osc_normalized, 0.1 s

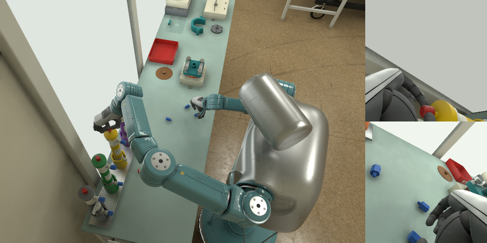R 411 -289 26, 0 0 -100, 80 -60 0, 14, tips 17 27 107, 17 67 108, 7 43 74. L 644 113 303, -5 5 -100, -77 -63 1, 5, tips 18 -32 107, 18 -59 108, 7 -45 62. Base. Camera 194 563 1254, 18 -52 -83, -93 -36 3

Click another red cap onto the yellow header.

[0.000, 0.000, 0.000, 0.000, 0.000, 0.000, 0.71, 0.000, 0.000, 0.000, 0.000, 0.000, 0.000, 0.000, 0.000, 0.000, 0.000, -0.002, -0.030, 0.000, 0.000, 0.000, 1.00, 0.000, 0.000, 0.000, 0.000, 0.000, 0.000, 0.000, 0.000, 0.000, 0.000, 0.000, 0.000]
